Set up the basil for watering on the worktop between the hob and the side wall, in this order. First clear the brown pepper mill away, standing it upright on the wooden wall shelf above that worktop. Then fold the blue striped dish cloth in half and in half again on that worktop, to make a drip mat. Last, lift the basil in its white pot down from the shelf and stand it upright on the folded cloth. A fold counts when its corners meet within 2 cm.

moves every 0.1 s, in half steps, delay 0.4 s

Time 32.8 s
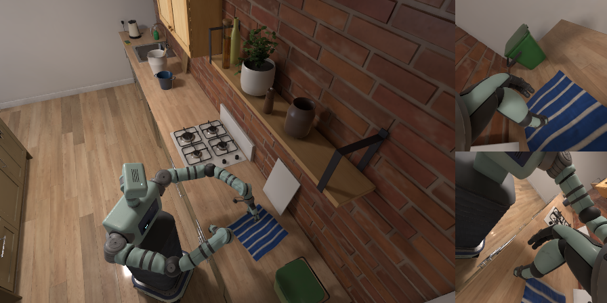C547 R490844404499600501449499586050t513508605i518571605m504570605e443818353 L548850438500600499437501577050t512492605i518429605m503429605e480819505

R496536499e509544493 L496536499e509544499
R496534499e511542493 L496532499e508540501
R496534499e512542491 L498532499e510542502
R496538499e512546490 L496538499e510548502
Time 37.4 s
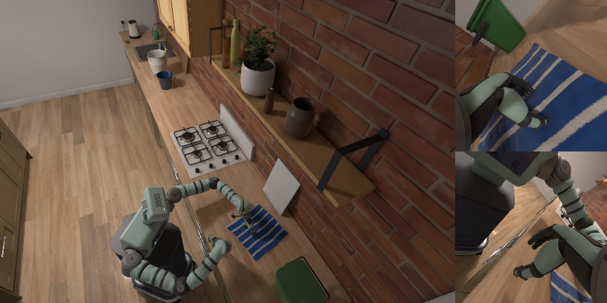C547 R489875404499600501449499586050t513508605i518571605m504570605e452855341 L548895439501600500437501577050t512492604i518429605m503430605e486862512

L479510499499502502500
L465508498499504502500
L454508498500504500500t503500500
L448506498500506500500
L446506498501506503500
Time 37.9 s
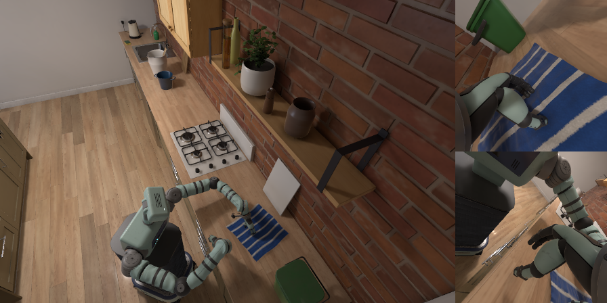C547 R489875404499600501449499586050t513508605i518571605m504570605e452855341 L547895439501600500437501577050t512492604i518429605m503429605e486862512

L448506498501506503500
L448506498499506502500t502501501
L446506498499506502500m500501501
L446506498501506503500t501502501
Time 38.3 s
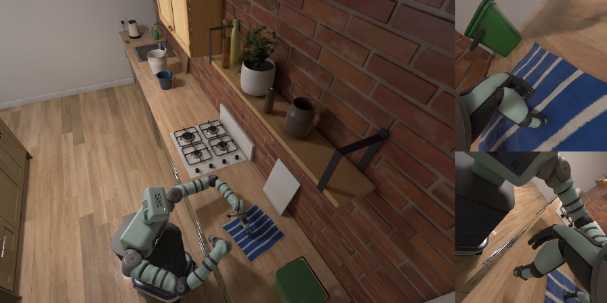C547 R489875404499600501449499586050t513508605i518571605m504570605e452855341 L538895438502600499440502580050t513491604i518429605m503428605e483861518

L448506498501506503500
L448506496499506502500m501501500
L448506496499506502500m501501500
L446506498499506502500
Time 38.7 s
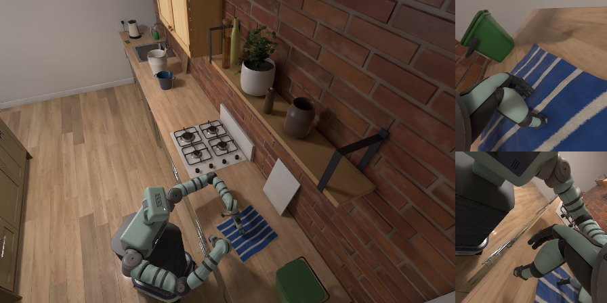C547 R489875404499600501449499586050t513508605i518571605m504570605e452855341 L527895438501600499443501582049t513491605i518429605m503429606e480859523

L449506499499506502500
L458506498t502501500
L471504498499502502500
hold
